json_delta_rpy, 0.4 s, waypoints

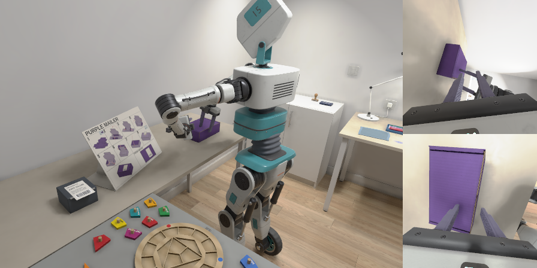R 443 22 78, 21 4 -98, -95 -21 -21, 66. L 404 180 158, 64 -75 -18, 32 4 95, 38. Base. Camera -733 1110 734, 68 -61 -40, -65 -76 4

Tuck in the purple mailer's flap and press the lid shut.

{"right": {"position": {"x": 1.5, "y": -1.3, "z": -4.0}, "rotation": {"roll": -0.1, "pitch": 0.1, "yaw": -0.1}}, "left": {"position": {"x": 0.8, "y": 0.4, "z": -0.1}, "rotation": {"roll": -0.2, "pitch": -0.1, "yaw": 0.1}}, "base": {"forward": -0.2, "left": -0.1, "turn_left": 0.0}}
